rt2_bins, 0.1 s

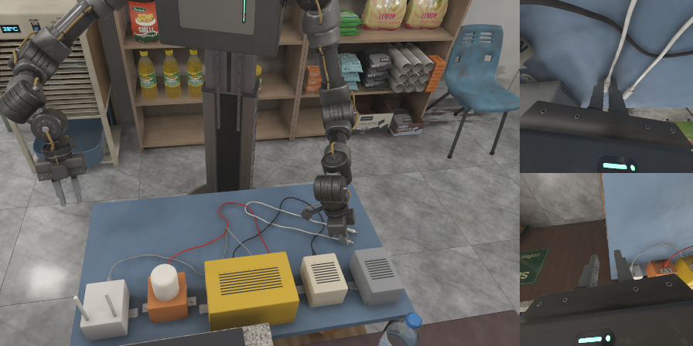R 557 -316 139, 34 16 -93, -43 91 0, 28. L 465 447 15, 4 37 -93, -99 11 0, 10. Base. Camera 1202 229 937, -73 -5 -69, -12 99 6

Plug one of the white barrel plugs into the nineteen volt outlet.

0 128 128 128 128 128 128 189 128 128 133 128 128 128 254 128 128 128
